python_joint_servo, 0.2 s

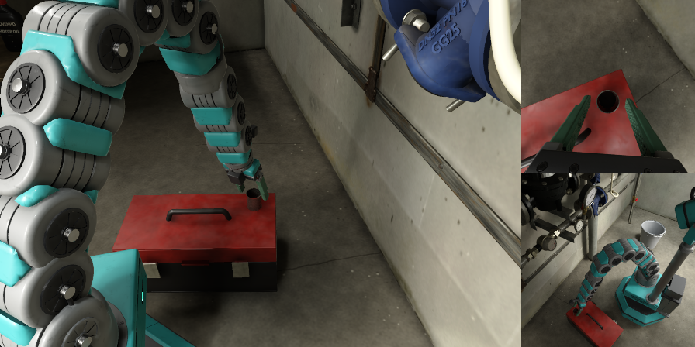R joints -51 14 0 30 165 0 17, 404 438 232, 22 27 -94, 77 -64 0, 60. Torso joints 100. Camera 292 -358 926, 13 77 -62, 98 -20 -4
arm.servo_j([-0.888, 0.244, -0.006, 0.519, 2.878, 0.006, 0.290])
arm.gripper.move(0.060)
torso.move(0.100)

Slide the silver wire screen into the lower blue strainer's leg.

arm.servo_j([-0.888, 0.244, -0.006, 0.518, 2.877, 0.006, 0.290])
arm.gripper.move(0.020)
